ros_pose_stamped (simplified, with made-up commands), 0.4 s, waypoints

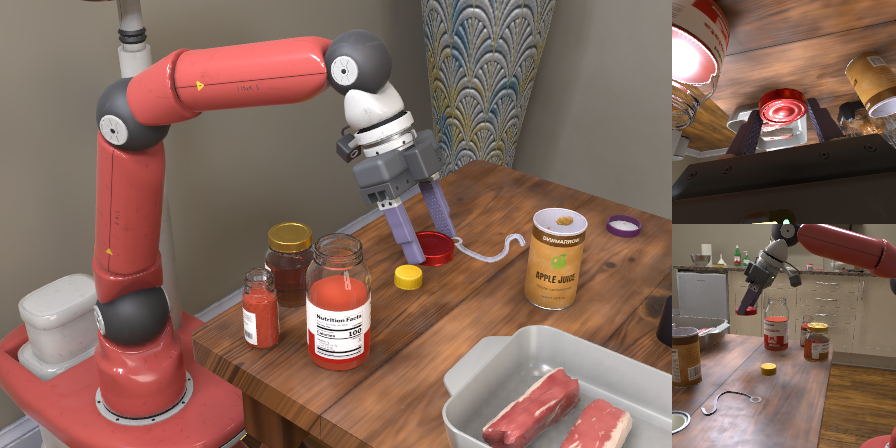R 570 92 142, 48 3 -88, -6 100 0, 60. Camera 1038 -619 649, -57 66 -50, 76 65 -1
pose: {position: {x: 0.5698, y: 0.0925, z: 0.1425}, orientation: {x: -0.028, y: 0.969, z: 0.009, w: 0.246}}
gripper: {position: 0.0604}

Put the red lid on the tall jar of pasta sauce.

pose: {position: {x: 0.5339, y: 0.0497, z: 0.2020}, orientation: {x: -0.360, y: 0.899, z: 0.095, w: 0.232}}
gripper: {position: 0.0193}
